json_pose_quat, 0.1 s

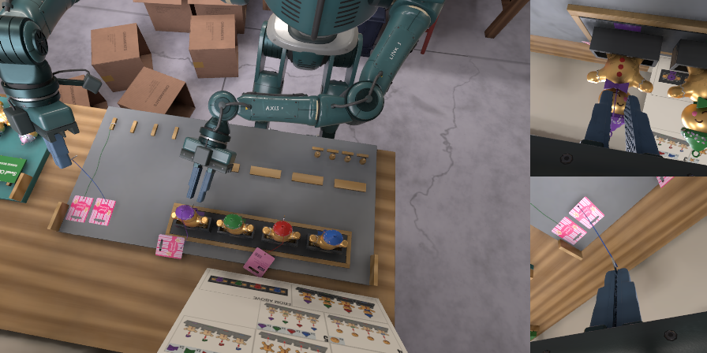R 584 -430 257, 51 -3 -86, 40 89 20, 1. L 571 -207 119, 87 -17 -47, 20 98 0, 15. Base. Camera 733 -22 746, -35 -6 -94, -17 98 1
{"right": {"position": [0.584, -0.430, 0.257], "rotation": [0.259, 0.225, 0.938, 0.046], "gripper": 0.001}, "left": {"position": [0.571, -0.207, 0.119], "rotation": [0.513, 0.087, 0.852, -0.050], "gripper": 0.015}, "base": [0.000, 0.000, 0.000]}

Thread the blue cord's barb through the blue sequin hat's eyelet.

{"right": {"position": [0.619, -0.417, 0.277], "rotation": [0.280, 0.151, 0.946, 0.058], "gripper": 0.000}, "left": {"position": [0.559, -0.200, 0.131], "rotation": [0.526, 0.082, 0.845, -0.053]}}
